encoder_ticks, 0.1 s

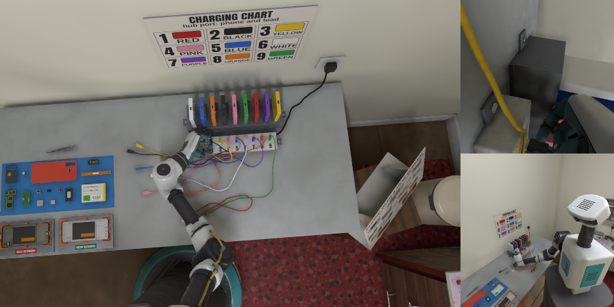R joints 1 29 67 -41 -75 40, 298 -623 868, -58 -64 -51, 70 -71 10, 3, tips 17 35 106, 18 61 108, 7 45 63, -11 43 56, -22 41 51. Torso joints 430. Base. Camera 84 -477 2091, 11 -12 -99, -77 -64 -1
2056,2382,2813,1577,1194,2499,3,17,35,106,18,61,108,7,45,63,-11,43,56,-22,41,51,430,0,0,2048

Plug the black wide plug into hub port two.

2063,2381,2804,1597,1193,2499,0,21,57,92,23,39,94,7,45,63,-11,43,56,-22,41,51,430,0,0,2048
